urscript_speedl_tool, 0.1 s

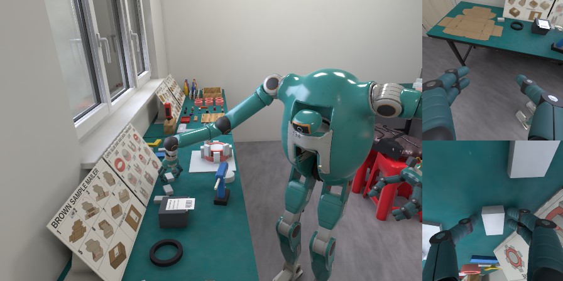R -245 741 1288, -15 94 31, -92 -2 -40, 50, tips 0 -34 146, 12 33 146, -12 33 147. L 478 496 671, -77 62 -13, -18 -1 98, 83, tips 0 51 145, 12 -49 146, -12 -49 147. Base. Camera 761, -2 39 92, 100 4 0

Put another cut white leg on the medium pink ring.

speedl(in_tool([0.000, 0.000, 0.000, 0.00, 0.00, 0.00]), a=5) # right
rq_move(171) # right
set_thumb([0.000, 0.026, 0.000]) # right
set_index([0.000, -0.025, -0.001]) # right
set_middle([0.000, -0.026, 0.000]) # right
speedl(in_tool([0.000, 0.000, 0.000, 0.00, 0.00, 0.00]), a=5) # left
rq_move(87) # left
set_thumb([0.000, 0.000, 0.000]) # left
set_index([0.000, 0.000, 0.000]) # left
set_middle([0.000, 0.000, 0.000]) # left
set_base([0.000, 0.000, 0.00])
